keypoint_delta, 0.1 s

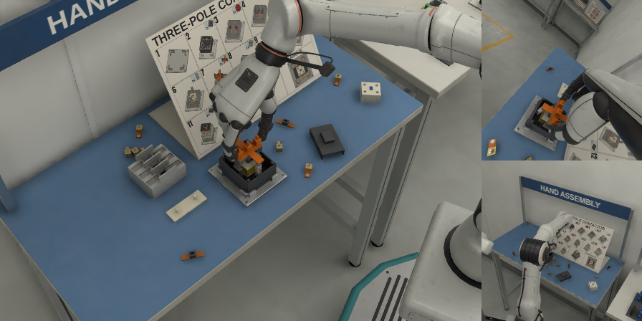R 11 1006 833, 0 100 -1, -74 0 -67, 39, tips 21 25 177, 22 108 178, 9 64 89, -14 61 80, -31 59 73. Base. Camera 1115, 0 79 62, 100 0 0

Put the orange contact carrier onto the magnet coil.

R500506500488500490511500510t501511499i501490499m500500500r500500500l501500500 B500500500
